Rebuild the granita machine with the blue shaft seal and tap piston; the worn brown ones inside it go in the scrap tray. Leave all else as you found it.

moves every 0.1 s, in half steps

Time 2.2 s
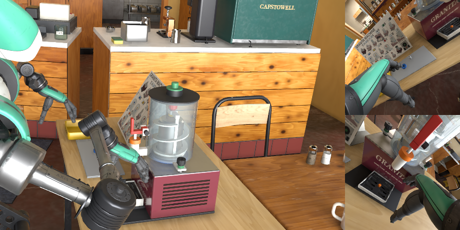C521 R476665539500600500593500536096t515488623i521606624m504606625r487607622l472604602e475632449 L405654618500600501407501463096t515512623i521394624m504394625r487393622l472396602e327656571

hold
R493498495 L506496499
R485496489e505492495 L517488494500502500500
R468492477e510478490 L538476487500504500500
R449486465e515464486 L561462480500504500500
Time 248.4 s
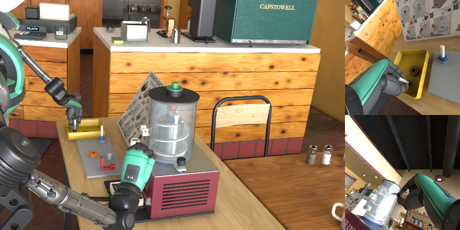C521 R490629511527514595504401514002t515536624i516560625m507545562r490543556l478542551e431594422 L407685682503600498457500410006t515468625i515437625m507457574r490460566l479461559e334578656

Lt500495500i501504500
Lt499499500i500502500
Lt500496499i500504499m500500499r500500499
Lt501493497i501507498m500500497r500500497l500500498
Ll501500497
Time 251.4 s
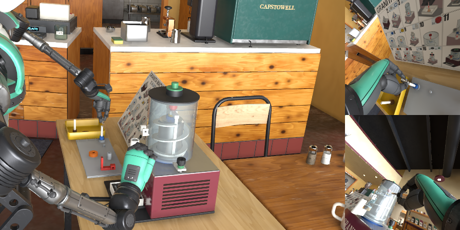C521 R490629511527514595504401514002t515536624i516560625m507545562r490543556l478542551e431594422 L439670670503600498457500410003t515465625i515439626m507455564r490458557l478459552e353580660

L500500500
hold
hold
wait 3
L498504496
L497508493
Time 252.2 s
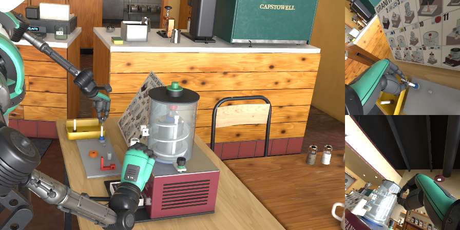C521 R490629511527514595504401514002t515536624i516560625m507545562r490543556l478542551e431594422 L439670670503600498457500410003t515465625i515439626m507455564r490458557l478459552e353580660

L497512493
L500512496
L501514498
L498514499
L497516501
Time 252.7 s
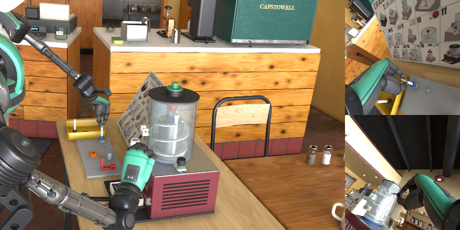C521 R490629511527514595504401514002t515536624i516560625m507545562r490543556l478542551e431594422 L438674669503600498457500410003t515465625i515439626m507455564r490458557l478459552e355581660

L499518502
L500522500
L501526498
L500528500
L499526502
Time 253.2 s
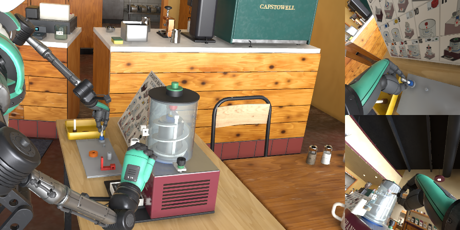C521 R490629511527514595504401514002t515536624i516560625m507545562r490543556l478542551e431594422 L438680669503600498457500410003t515465625i515439626m507455564r490458557l478459552e358582660

L500524500
L500520500t501494498i501506498
Lt500498500i500502500
Lt500501500i500499500
Lt500501500i500498500
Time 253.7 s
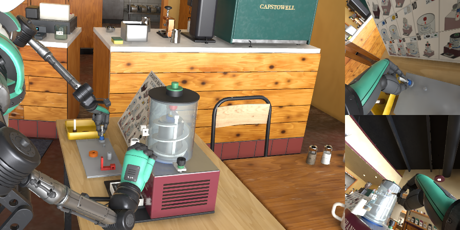C521 R490629511527514595504401513002t515536624i516560625m507545562r490543556l478542551e431594422 L438684669503600498457500410004t515466625i515438626m507455564r490458557l478459552e360584660

L500502500t500502500i500498500
Lt500502500i500498500
Lt500507500i500495500m500500502r500501501l500501501
Lt500507500m500502504r500501502l500501504
Lm500502505r500502506
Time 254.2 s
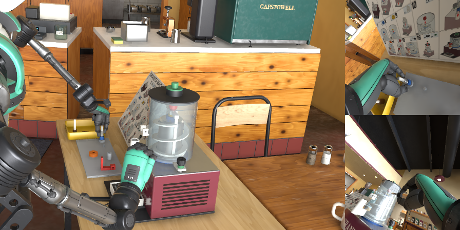C521 R490629511527514595504401514002t515536624i516560625m507545562r490543556l478542551e431594422 L438684669503600498457500410013t515473625i515433626m507457567r490459559l478460554e360584660

Lm500502504
Lm499501503r500501504l500500502
Lm499500502r500500502
L500498500m500500502r500500502l500500502
L500492500m500500502r500500502l501501503
L500482500
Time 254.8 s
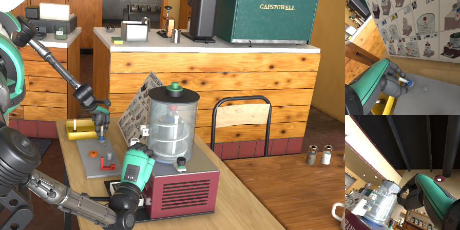C521 R490629511527514595504401514002t515536624i516560625m507545562r490543556l478542551e431594422 L438684669503600498457500410014t515474625i516432626m507458572r490460565l478460558e360584660

L500474500m500499502
L501468498
L501470498
L501478498m500499501
L500488500
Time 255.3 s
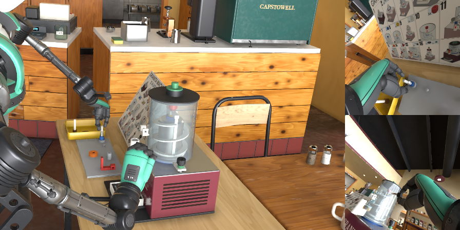C521 R490629511527514595504401513002t515536624i516560625m507545562r490543556l478542551e431594422 L438677669503600498457500410015t515474625i516432626m507457574r490460566l479461560e356582660

L500496500
hold
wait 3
L500502500
L500504500
L500504500
